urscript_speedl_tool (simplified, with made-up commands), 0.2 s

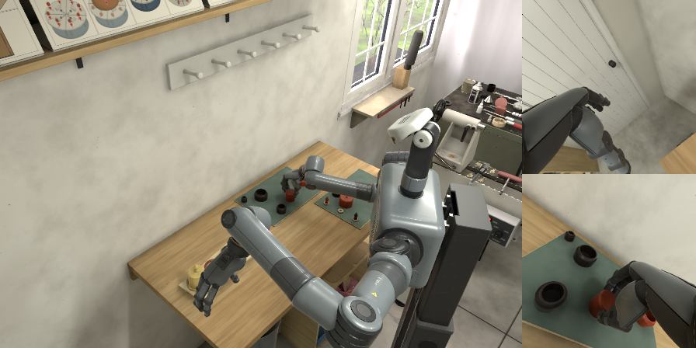R 152 1238 1525, -1 100 1, -64 -1 76, 34, tips 16 21 123, 26 72 124, 6 71 125, -14 43 56. L -95 939 745, 0 100 1, 74 -1 67, 96, tips 17 13 122, 29 -106 123, 6 -107 125, -18 -107 121. Camera 2169, 1 60 80, 100 -2 0

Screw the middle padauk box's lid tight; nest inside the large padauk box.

right: speedl(in_tool([0.001, -0.001, 0.011, 0.03, -0.04, 0.69]), a=5)
right: rq_move(205)
right: set_thumb([0.000, 0.000, 0.000])
right: set_index([0.000, 0.000, 0.000])
right: set_middle([0.000, 0.000, 0.000])
right: set_ring([0.000, 0.000, 0.000])
left: speedl(in_tool([0.000, 0.000, 0.000, 0.00, 0.00, 0.00]), a=5)
left: rq_move(0)
left: set_thumb([0.000, 0.000, 0.000])
left: set_index([0.000, 0.000, 0.000])
left: set_middle([0.000, 0.000, 0.000])
left: set_ring([0.000, 0.000, 0.000])
